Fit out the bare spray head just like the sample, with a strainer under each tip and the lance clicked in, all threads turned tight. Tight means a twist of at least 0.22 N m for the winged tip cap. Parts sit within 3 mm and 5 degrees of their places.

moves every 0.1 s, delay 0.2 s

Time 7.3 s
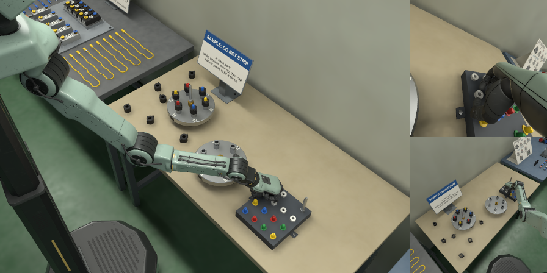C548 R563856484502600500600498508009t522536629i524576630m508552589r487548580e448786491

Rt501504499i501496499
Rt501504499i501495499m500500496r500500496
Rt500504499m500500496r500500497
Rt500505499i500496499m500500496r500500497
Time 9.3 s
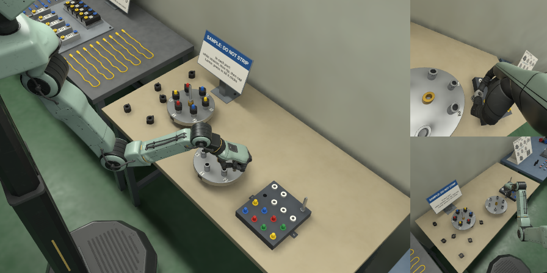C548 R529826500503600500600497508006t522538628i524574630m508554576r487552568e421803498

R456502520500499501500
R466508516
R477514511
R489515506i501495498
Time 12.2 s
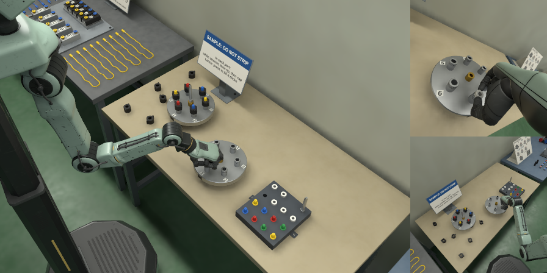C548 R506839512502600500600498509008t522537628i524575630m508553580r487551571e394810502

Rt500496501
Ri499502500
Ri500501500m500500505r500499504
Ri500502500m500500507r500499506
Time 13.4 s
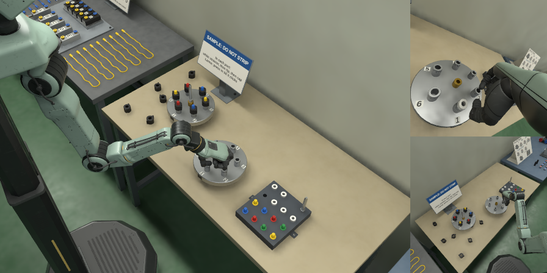C548 R516832505502600500600498508017t522531629i523582631m508552589r487549579e404808501

R545503475500501500500
R545505476500502499500
R545507476
R544509477
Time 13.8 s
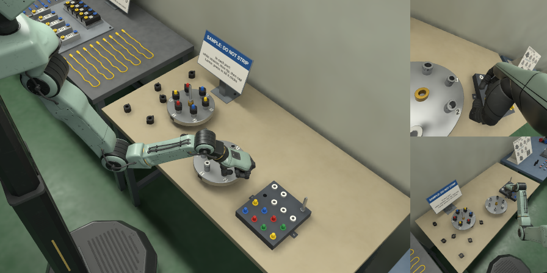C548 R536833494501600501600499507017t522531629i523582631m508552589r487549579e423802497

R542511478499501499500
R539513479499502499500
R533514482
R528515485
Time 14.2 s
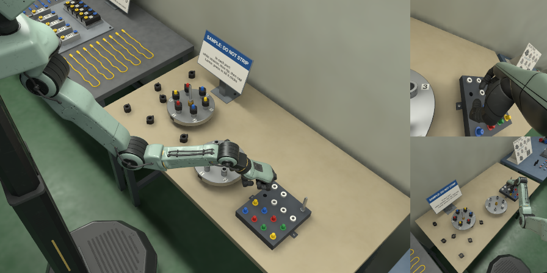C548 R555837483500600500600500505017t522531629i523582631m508552589r487549579e439793492

R525517487
R520519490500501498500
R514521493
R507519497
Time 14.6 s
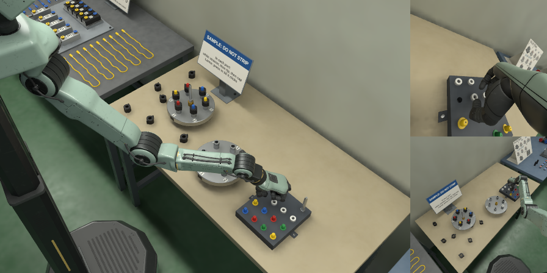C548 R568844476500600500600500504017t522531629i523582631m508552589r487549579e452782488

R501514500
R499508501
hold
hold
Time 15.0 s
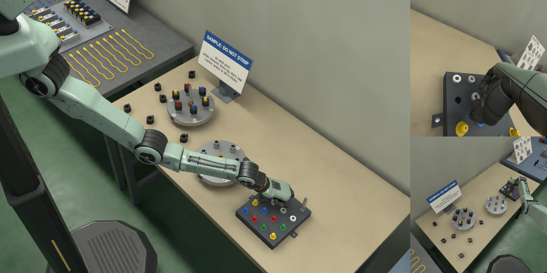C548 R570852475501600501600499504017t522531629i523582631m508552589r487549579e457777486

hold
R500507501
R499512501t500502500i500498500
R500510501t500506500i500495500
R500505500
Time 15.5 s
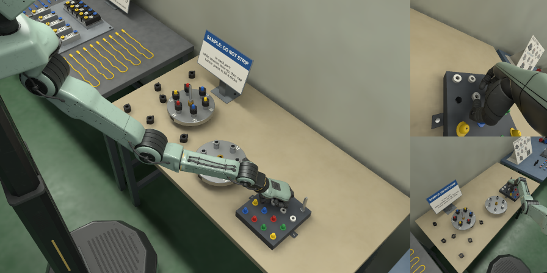C548 R570853475502600500600498504017t522531629i523582631m508552589r487549579e457777486

R500503500t500503500i500495500
Rt500496500i501495500
Rt500497499i500499499
Rt500501498i500497498m500500498r500500498
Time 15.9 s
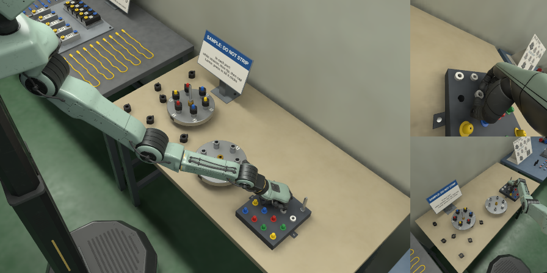C548 R570855475502600500600498504010t522536629i523577630m508552589r487549579e458776486

Rt501505498i501496498m500500496r500500496
R498501501t501506499i501495499
R499495500i501495499m500500496r500500497
R500488500t500502500i500497500m500500496r500500497
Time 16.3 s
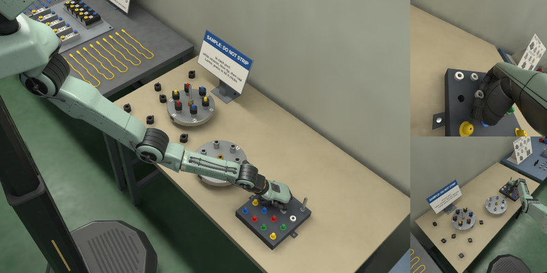C548 R570856475502600500600498504009t522535627i524574629m508552587r487549577e458776486

R500478500t500501500i500498500m500500496r500500497
R498471501m500500496r500501497
R492470505m500501497
R486471509t499502499r500501498
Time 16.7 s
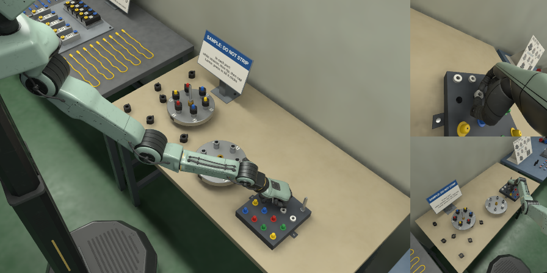C548 R570851475502600500600498504007t523536628i524574630m508552582r487549573e456778486

R481473512t500503499i501496498m500501498r500501498
R476476515m500500498r500501497
R471479517500500501500t500504498i501495497m500500498
R466481520m500500498r500501498
